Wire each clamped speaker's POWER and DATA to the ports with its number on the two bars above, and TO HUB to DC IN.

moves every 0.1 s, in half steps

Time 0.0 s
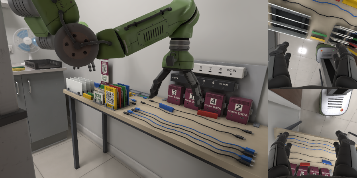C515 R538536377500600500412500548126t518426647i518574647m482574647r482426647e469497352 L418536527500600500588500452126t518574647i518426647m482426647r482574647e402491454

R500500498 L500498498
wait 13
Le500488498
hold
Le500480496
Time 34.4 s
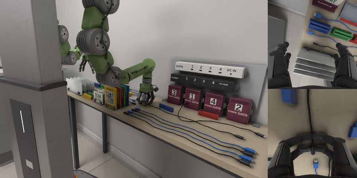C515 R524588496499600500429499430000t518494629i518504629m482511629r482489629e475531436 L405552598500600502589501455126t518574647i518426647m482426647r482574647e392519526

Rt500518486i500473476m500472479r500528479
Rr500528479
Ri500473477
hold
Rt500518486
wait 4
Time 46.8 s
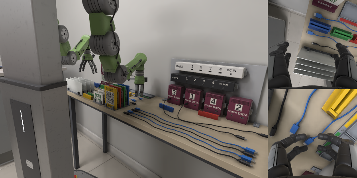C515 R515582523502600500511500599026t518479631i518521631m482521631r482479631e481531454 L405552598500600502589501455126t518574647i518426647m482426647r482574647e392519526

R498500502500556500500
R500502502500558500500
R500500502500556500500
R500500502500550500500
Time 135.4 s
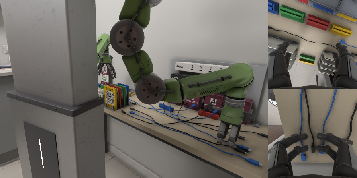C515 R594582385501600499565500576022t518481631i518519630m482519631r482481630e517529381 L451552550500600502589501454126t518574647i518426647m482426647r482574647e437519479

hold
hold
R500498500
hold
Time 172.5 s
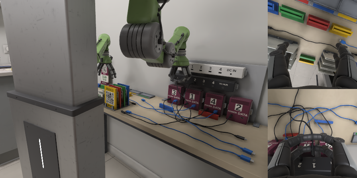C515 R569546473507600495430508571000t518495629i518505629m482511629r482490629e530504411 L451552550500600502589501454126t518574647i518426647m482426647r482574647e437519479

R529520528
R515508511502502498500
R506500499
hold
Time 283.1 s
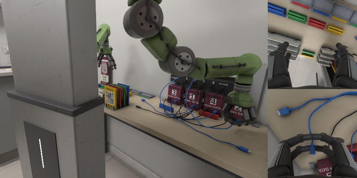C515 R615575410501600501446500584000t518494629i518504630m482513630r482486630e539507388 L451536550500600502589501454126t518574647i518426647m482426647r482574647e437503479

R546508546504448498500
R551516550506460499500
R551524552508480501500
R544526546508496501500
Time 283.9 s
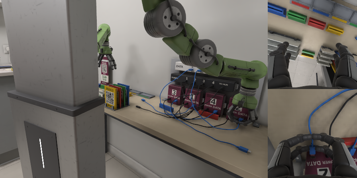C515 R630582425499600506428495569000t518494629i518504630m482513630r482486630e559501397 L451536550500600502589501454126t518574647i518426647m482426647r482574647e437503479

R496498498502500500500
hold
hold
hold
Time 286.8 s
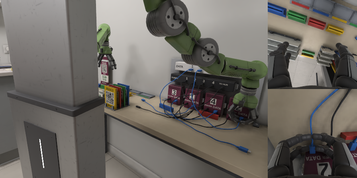C515 R633582429502600510428495569000t518491629i518506629m482513630r482485630e561500398 L451535550500600502589501454126t518574647i518426647m482426647r482574647e437503479

R500492500t501489501i500514501m500506501r500496501
R498488498t501489502i500515502m500506501r500495501
R485472487496500500500t500496500i500508501
R473456472492502501500i500501500m500501500r500499500
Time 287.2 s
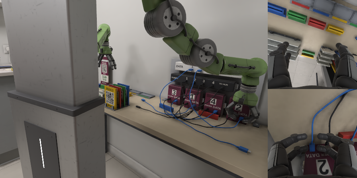C515 R632578428502600508428496569024t519480631i518520631m482519631r482481631e559500397 L451536550500600502589501454126t518574647i518426647m482426647r482574647e437503479

R458456453488516503500t500501500
R446466438488532503500t500501500m500499500e448512478
R449482442492546503500e450512476
R457494450496554502500e458514478
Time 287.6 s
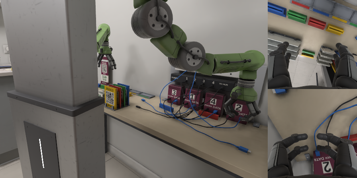C515 R622572416502600501448500586021t518481631i518519631m482519630r482481631e548503392 L451536550500600502589501454126t518574647i518426647m482426647r482574647e437502479

R464500451498556502500e462516479
R466500453500556500500e462516481
R466500453500556500500e462514481
R466500453500556502500e466512483
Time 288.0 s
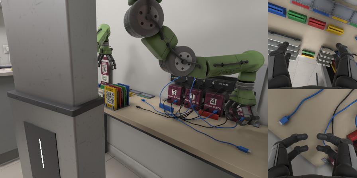C515 R615572406502600500488500599021t518481631i518519631m482519630r482481631e539507388 L451536550500600502589501454126t518574647i518426647m482426647r482574647e437502479

R468502453500556502500e469510485
R470502454498556500500e469508487
R470502454498556500500e469508489
R472504454500556500500e471508488
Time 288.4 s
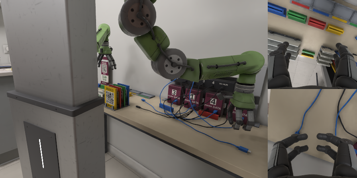C515 R608573396502600499530500595021t518481631i518519631m482519630r482481631e532509384 L451536550500600502589501454126t518574647i518426647m482426647r482574647e437502479

R474510456500556500500
R474514458500556502500
R477522462500550502500
R481530468500542500500
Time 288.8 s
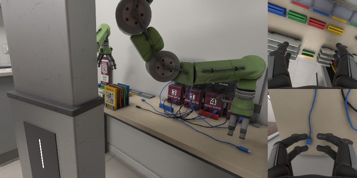C515 R603577388501600499564500577021t518481631i518519631m482519630r482481631e526511382 L451536550500600502589501454126t518574647i518426647m482426647r482574647e437502479

R490534477498528500500
R495536486498516500500
R497524494
R498510498
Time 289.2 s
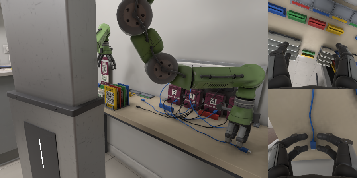C515 R603583385501600498572501569021t518481631i518519631m482519630r482481631e525513382 L451536550500600502589501454126t518574647i518426647m482426647r482574647e437502479

hold
hold
hold
R500506500502502498500t500497500i500503500m500503500r500498500
R502514502
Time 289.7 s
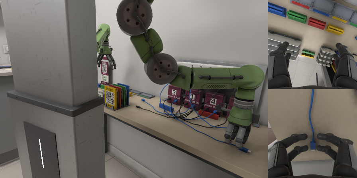C515 R603584385502600499573500569024t518480631i518520631m482520631r482480631e525513382 L451536550500600502589501454126t518574647i518426647m482426647r482574647e437502479

R500518500t500498500i500502500
R500518498m500501500
R498514498
R500510500
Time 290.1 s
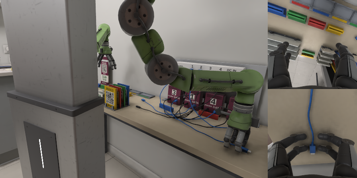C515 R603588385502600499573499569026t518479631i518521631m482521631r482479631e525513382 L451536550500600502589501454126t518574647i518426647m482426647r482574647e437502479

hold
R498502498
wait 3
Rt500505500i500495500m500495500r500505500
hold
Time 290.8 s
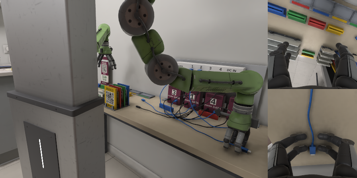C515 R603588385502600499573499569024t518480630i518520630m482520631r482480631e525514382 L451536550500600502589501454126t518574647i518426647m482426647r482574647e437502479

Ri500495500m500495500r500505500
Rt500503500i500495500m500495500r500505500
Ri500495500m500495500r500505500
Rt500502500i500495500m500499500r500501500
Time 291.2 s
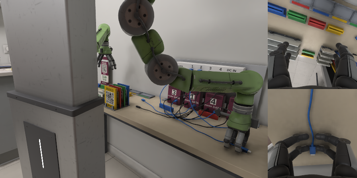C515 R603588385502600499573499569013t518485630i518514630m482515631r482485631e525514382 L451536550500600502589501454126t518574647i518426647m482426647r482574647e437502479

Rt500503500i500495500m500501499
Rt500504500i500495500m500501499
Rt500504500i500495500
Rt500504500i500495500
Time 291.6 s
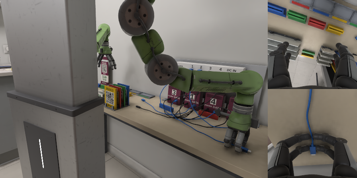C515 R603588385502600499573499569003t518489630i518508630m482517631r482485631e525514382 L451536550500600502589501454126t518574647i518426647m482426647r482574647e437502479

Rt500503500i500495500
Rt500504500i500495500
Ri500494500
Rt500500499i500498499r500501499
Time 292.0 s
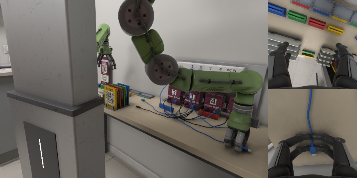C515 R603588386502600499573499569000t518491632i518506632m482517631r482485631e525513382 L451536550500600502589501454126t518574647i518426647m482426647r482574647e437502479

Rt500508493i500486490m500487493r500514492
Rt500516487i500476480m500475484r500525483
Rt500521483i500470472m500470477r500531476
Ri500471474
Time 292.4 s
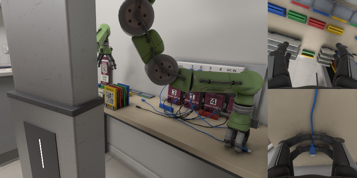C515 R603588385502600499573499569000t518493629i518505629m482514629r482486630e525514382 L451536550500600502589501454126t518574647i518426647m482426647r482574647e437502479

Rt500519485
Rt500517487i500473476
Rm500470478
hold
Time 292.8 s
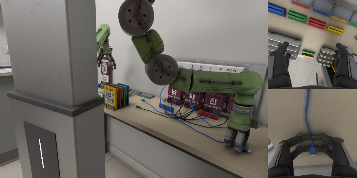C515 R603588385502600499573499569000t519494628i518503629m482514629r482486630e525514382 L451536550500600502589501454126t518574647i518426647m482426647r482574647e437502479

hold
Rm500470477
Rr500531475
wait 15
R498470502
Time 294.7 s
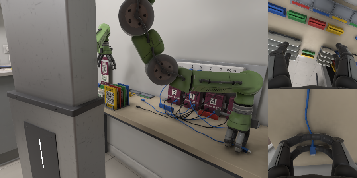C515 R603588385502600499573499569000t519494628i518503629m482514630r482486630e525514382 L451536550500600502589501454126t518574647i518426647m482426647r482574647e437502479

R497442508500494500500
R488424525500478500500
R480416546500462500500
R477418560500450502500
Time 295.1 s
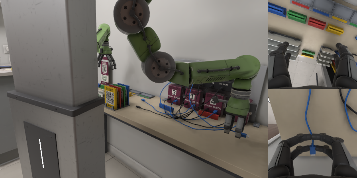C515 R601573391503600499562499579000t519494628i518503629m482514630r482486630e522511382 L451536550500600502589501454126t518574647i518426647m482426647r482574647e437502479

R476424566500446502500
R476428570500446502500
R476430570500444502500
R476430570502444502500
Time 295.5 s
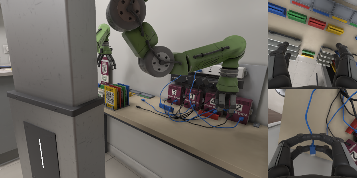C515 R596558406502600499526500597000t519494628i518503629m482514630r482486630e521507383 L451536550500600502589501454126t518574647i518426647m482426647r482574647e437502479

R476430570502444502500e509464511 Le500502502
R476432572500446502500
R478432572500446500500
R480432570502446500500
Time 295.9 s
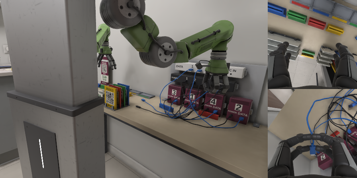C515 R591543422503600500485500599000t519494628i518503629m482514630r482486630e523499386 L451536550500600502589501454126t518574647i518426647m482426647r482574647e437503479

R480434568502446502500
R484438568500446502500
R490440569500446502500
R500450570502446502500
